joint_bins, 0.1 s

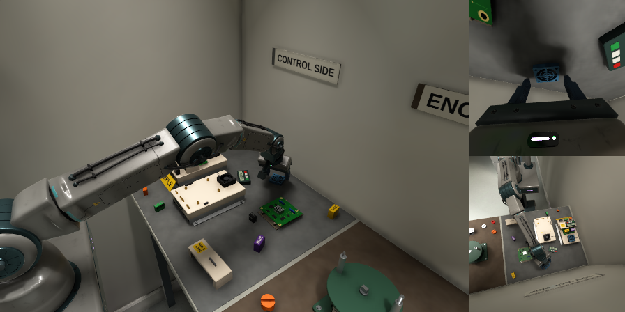R joints -1 73 24 51 -18 34 -17, 828 180 28, 40 25 -88, -54 84 0, 69. Torso joints 590. Camera 246 -512 670, 42 74 -53, 86 -50 -2

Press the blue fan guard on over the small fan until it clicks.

128 129 128 128 128 127 128 159 128
